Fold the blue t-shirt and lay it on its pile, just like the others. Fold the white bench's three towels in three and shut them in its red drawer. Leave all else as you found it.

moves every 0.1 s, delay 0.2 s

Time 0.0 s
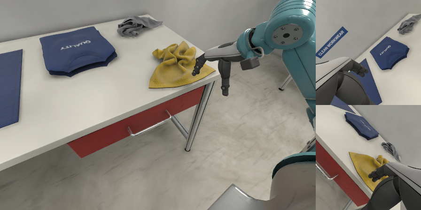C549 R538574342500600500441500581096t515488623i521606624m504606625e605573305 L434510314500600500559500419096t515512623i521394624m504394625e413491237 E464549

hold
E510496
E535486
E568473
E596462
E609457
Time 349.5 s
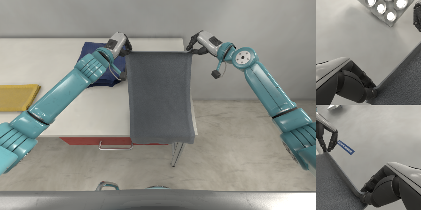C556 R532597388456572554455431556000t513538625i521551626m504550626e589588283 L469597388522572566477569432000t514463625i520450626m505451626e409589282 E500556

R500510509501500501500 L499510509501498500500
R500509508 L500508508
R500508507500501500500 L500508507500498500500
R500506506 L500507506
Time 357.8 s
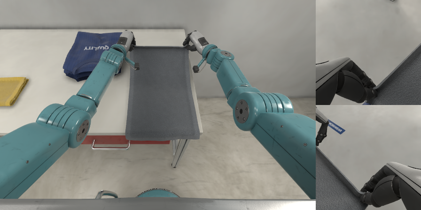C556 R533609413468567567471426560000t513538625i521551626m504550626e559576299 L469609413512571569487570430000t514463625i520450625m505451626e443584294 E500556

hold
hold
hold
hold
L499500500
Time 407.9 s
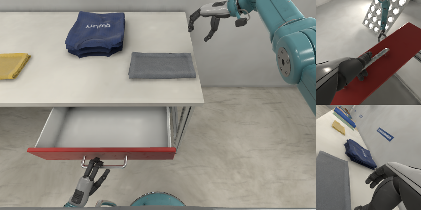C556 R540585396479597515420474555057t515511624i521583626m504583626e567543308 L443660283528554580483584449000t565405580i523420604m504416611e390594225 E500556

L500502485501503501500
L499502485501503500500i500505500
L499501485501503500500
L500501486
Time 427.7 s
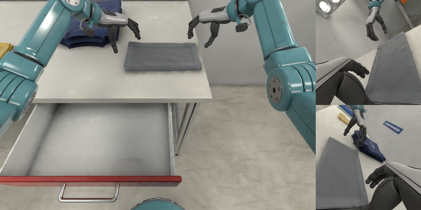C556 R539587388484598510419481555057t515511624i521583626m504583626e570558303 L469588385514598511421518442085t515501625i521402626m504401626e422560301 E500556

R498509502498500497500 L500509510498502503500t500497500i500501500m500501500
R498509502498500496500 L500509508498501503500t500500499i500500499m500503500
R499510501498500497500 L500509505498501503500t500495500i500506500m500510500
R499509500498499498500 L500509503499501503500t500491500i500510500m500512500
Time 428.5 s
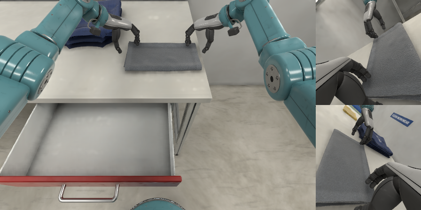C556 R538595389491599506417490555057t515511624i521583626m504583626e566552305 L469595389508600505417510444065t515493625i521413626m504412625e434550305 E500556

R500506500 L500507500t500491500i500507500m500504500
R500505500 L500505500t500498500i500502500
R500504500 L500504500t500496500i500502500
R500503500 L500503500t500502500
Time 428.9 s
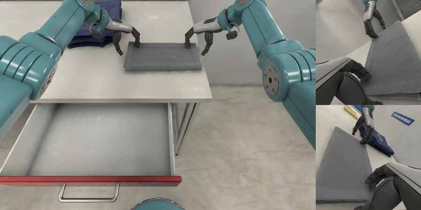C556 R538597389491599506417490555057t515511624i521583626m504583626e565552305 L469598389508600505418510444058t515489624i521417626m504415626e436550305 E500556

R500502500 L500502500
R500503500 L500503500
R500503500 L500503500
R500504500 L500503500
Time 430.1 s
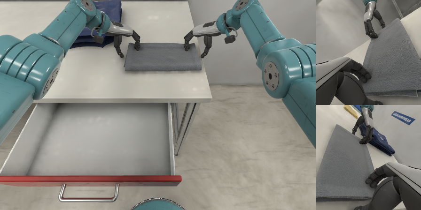C556 R538600389491599506417489555058t515510624i521583625m504583624e564550306 L469600390508599506418510444058t515490624i521417626m504417625e437549306 E500556

Rt501500500 Lm500499500
Rt500502500i500498500m500498501 Lt500497500i500502501m500502500
R499504500500500500500t500504500m500499500 L500504500500500500500t500495500i500503501
Rt501510500i500494500m500497500 Lt500490499i500507500m500503500
R499504500500500500500t501514498i500491499m500496499 L501504501500500499500t500486498i500510499m500505499
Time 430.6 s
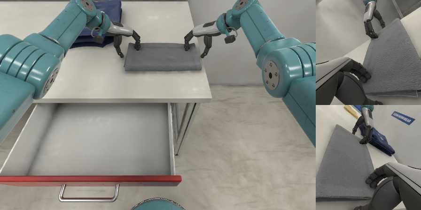C556 R538600389491599506417489555057t515510624i521583625m504583625e564550306 L469600390508599506418510444058t515490624i521417625m504417625e438549306 E500556

R498504501500500501500t501512499m500495500 Lt500489499
R498503501t500512498i500489499m500494500 L501503501500500500500t501489499i500510499m500506500
R499503501500500500500t500510499i500489499m500493500 L500503501500500500500t501490499i500511499m500507500
R499503501500500500500t500509498i500489498m500493499 L501503501500500500500t500491499i500511499m500507500
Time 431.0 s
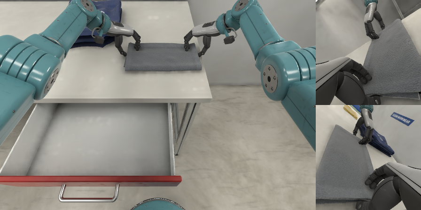C556 R537600390489599507418487555039t516524623i521577625m504578625e564551305 L470601390510599507418512444038t516476623i521424625m504422624e438549306 E500556

R499503501500500501500t500507498i499490498m500493499 L501503501500500500500t500492498i499510498m500507499
Rt500506499m500494500 L500503501500500499500i499508499m500507500
R500503501500500501500i500493500m500495500 L500503501500500499500t500496499i500507499m500506500
R499503501501500501500t500504500i500494500m500495500 L500503501501500499500i500507499
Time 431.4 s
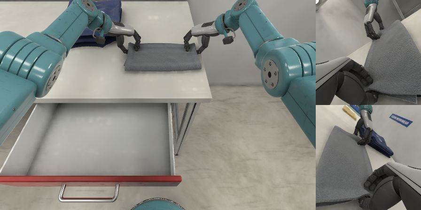C556 R536600390488599508418486555023t516533622i521569624m504572624e563549306 L471600391511599508418514445022t516467622i521432624m504428624e440548306 E500556

R499504501501500501500t501504499i500494499m500494499 L500504501501500499500t500497500i500507499m500505499
R499504501501501501500t501505499i500493499m500494499 L500504501501500499500t500496499i500506498m500505499
R499504501501501502500 L500503502501499498500t500496499i500506498e501499500
R500504501501500502500t500504499i500495499m500496499 L500504502501499498500t500496499i500506499m500504500e499503500
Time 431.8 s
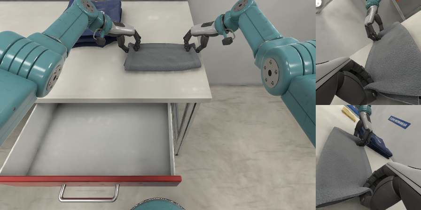C556 R535600391485598510418483555013t516537621i521563624m504567624e563550305 L472601391514599510418517445013t516463621i521437624m504433624e439549306 E500556

R500504501501500502500t500505499i500495499m500496500 L500503501501500498500e494510498
R499504501502500503500i499494499m500496500 L500504501502500497500t501496499i500505499m500503500
R500504501502500504500t501505499m500496500 L500504502502500496500t501495499i500505499m500503500
R500504501502500504500t501506499i500494499m500496500 L500504502503500496500i499505499m500503500
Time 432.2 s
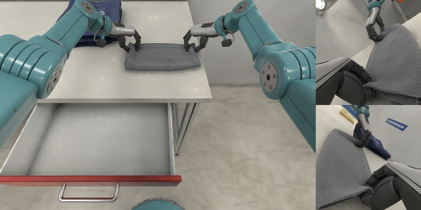C556 R534600391482598512419478554007t515540621i521560624m505563624e564554305 L473601392518598512419521446007t516461621i521441624m504437624e437552305 E500556

R499504501503500505500i500494498m500496499 L501504501503500495500
R498505501504500506500t501507498i500494498m500496499 L500505501504500494500t501494499i499506499m500503500
R499505501504500507500t501508498i499493498m500496499 L501504501504500493500i500506498
R500505501503500505500 L500504501504500494500t501493499i500507498
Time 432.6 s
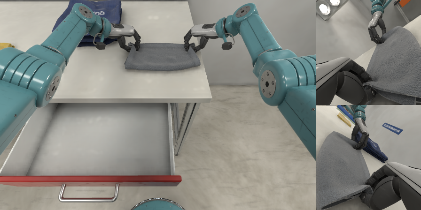C556 R534600392476596516420471553004t515540622i521558624m505561624e565557304 L473601393523596516420528447005t516460621i521442624m504440624e435555305 E500556

R500505501502500504500 Lt501493498i500508497m500503499
Rt501508497i500492497m500496499 L500505500501500498500t501493498
Li500509497m500504499
R500504500500501500500
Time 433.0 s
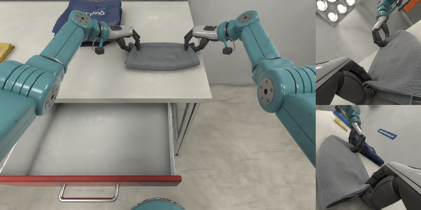C556 R533601392468592521423462551003t515541622i520559625m504560624e567561303 L474601393531593521423538448003t516459622i521441625m504441624e433561303 E500556

hold
R500504500500500500500 Lt500492497
hold
Li499509497
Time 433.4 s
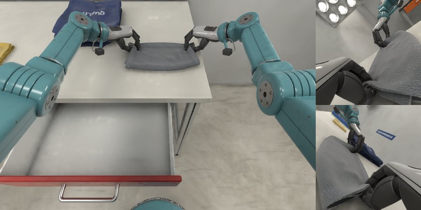C556 R533601392468592521424461552003t515541622i521558625m504560625e567562302 L474601393532592522423539449003t516459622i522441625m504442624e432561303 E500556

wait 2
R500503500 L500502500
R500501499 L500500499
R500497499 L500498499
R500494498 L500494498
R500490498 L500490498
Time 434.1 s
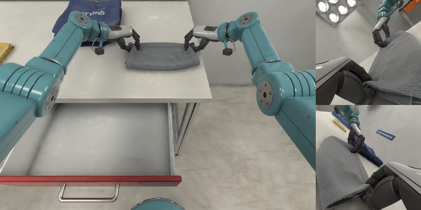C556 R533600392468592521424461552003t515541622i521558625m504560625e567563302 L474600393532592522423538449003t516459622i521442625m504442624e432561302 E500556

R500488498 L500488498
R500487498 L500487498
R500488497 L500487497
R500489498 L500489498
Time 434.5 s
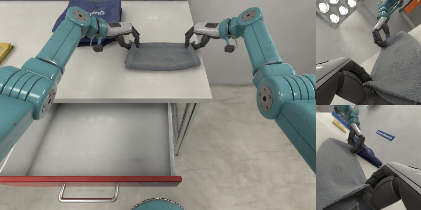C556 R533596391468592521424461552003t515541622i521558624m504559625e568565301 L474597392532592522423538448003t516459622i521442625m504442624e430563301 E500556

R500490499 L500491498
R500492499 L500492499
R500495499 L500495499
hold
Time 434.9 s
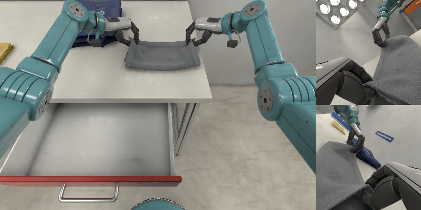C556 R533591390468592521423462552003t515541622i521558624m504559625e569565300 L474591391532592521423538448003t516459622i521442625m504442624e427563301 E500556

hold
hold
hold
R500497499 L500497499
R500493497 L500493497
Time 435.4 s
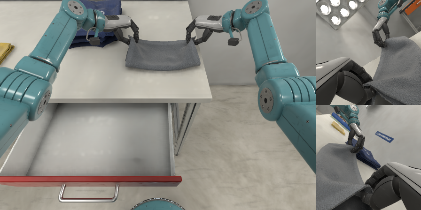C556 R533590390468592521423461552003t515541622i521558624m504559625e569565300 L474591391532592521423538448003t516459622i521442625m504442624e427563301 E500556

R501491496 L500491495
R500489495 L500489494e490500498
R500487494500499499500 L500487494
R500484492 L499484492500501500500
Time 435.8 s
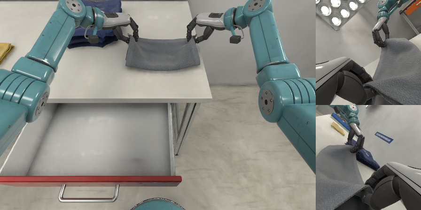C556 R533587389468592521423461552003t515541622i521558624m504559625e569566300 L474588389532592521423538448003t516459622i521442625m504442624e426564300 E500556

R500482490499499500500 L500482489
R500480488 L500480487499501501500
R500479486500499500500e511503497 L500479485
R500479484500498500500e515502496 L499479484500501500500
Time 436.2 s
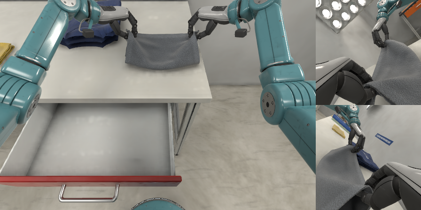C556 R533580385468593520423462551003t515541622i521558624m504559625e571567299 L474581385531593521423538449003t516459622i521442625m504442624e421564299 E500556

R499479482e513502496 L499479482500502500500
R499479481499498500500 L499480480500502500500
R499481481500498500500 L499481480500502500500
R499483481500498500500 L499484481499502500500
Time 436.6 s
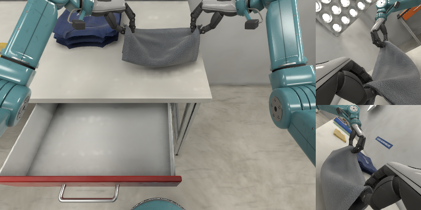C556 R533571378468593520422462550003t515541622i521558624m504559625e576569297 L473572378531593520421537450003t516459622i521442625m504442624e416564298 E500556

R499486482 L499486483499502499500
R499488484500498500500 L499488484500502499500
R499491487 L499490487
R500493489 L499492489500501500500
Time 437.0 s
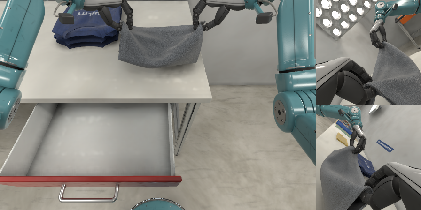C556 R533565370468593519420463548003t515541622i521558624m504559625e578570296 L473565370532593519420537452003t516459622i521442625m504442624e412564296 E500556

R500494491499499501500 L500494491
R499495493 L499496493
R499497496 L499498496
R500500498
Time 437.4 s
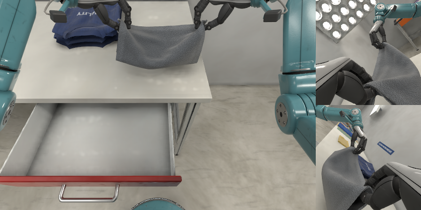C556 R532562366467593518420462546003t516541622i521558624m504559625e580571295 L473562366532593519420538453003t516459622i521442625m504442624e409564295 E500556

hold
hold
hold
hold
hold
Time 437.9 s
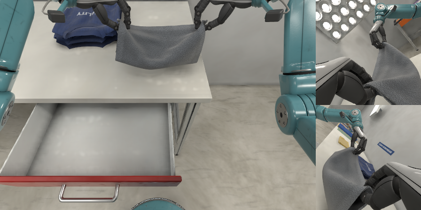C556 R532561365467593518420462546003t516541622i521558624m504559625e580571295 L473562365532593519420537453003t516459622i521442625m504442624e408565294 E500556

hold
B499504500
B495515500
B490528501
B485540501
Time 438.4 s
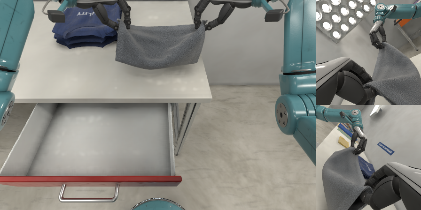C556 R532561365467593518420462546003t516541622i521558624m504559625e579571295 L473562365532593519420537453003t516459622i521442625m504442624e408565294 E500556

B482549501
R499499500500500499500 B480555501
B480557501
B480555501
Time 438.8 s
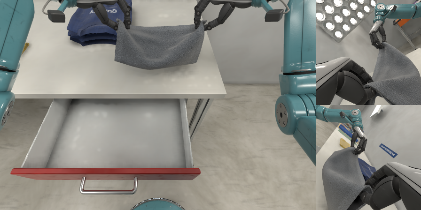C556 R532561365467593518420462546003t516541622i521558624m504559624e580571295 L473561365532593519420537453003t516459622i521442625m504442624e408565294 E500556

B482551500
B485543500
L501500500 B488532501
B493520501
